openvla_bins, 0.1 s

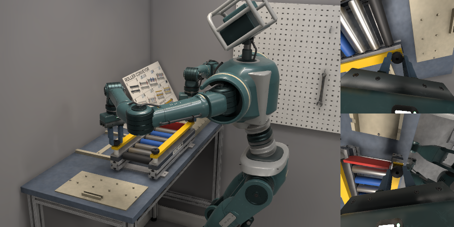R 94 23 1872, -1 94 34, 100 1 0, 29. L -215 108 1618, -1 94 34, -79 20 -58, 30. Base. Camera 1586, 1 -94 -34

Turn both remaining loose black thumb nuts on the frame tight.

128 128 128 128 107 120 95 128 128 128 129 107 121 95 128 128 128
